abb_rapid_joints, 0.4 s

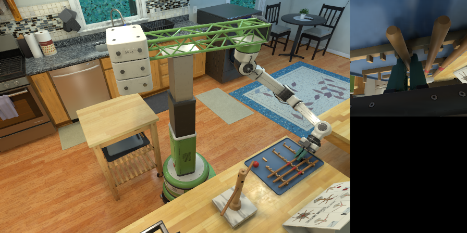R joints 11 54 89 68 -98 -76 92, 497 -458 26, -65 -17 -74, 26 -97 0, 11. Torso joints 558. Base. Camera -385 -1072 1053, 18 76 -63, 96 -26 -5
MoveAbsJ [10.8,53.5,89.1,68.5,-98.5,-76.0,92.4], vmax, fine, tool0;
g_MoveTo 11.0;
Set_torso [557.6];
Set_base [0.0,0.0,0.0];

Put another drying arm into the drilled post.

MoveAbsJ [10.4,54.0,88.7,70.6,-98.2,-76.2,90.1], vmax, fine, tool0;
g_MoveTo 0.0;
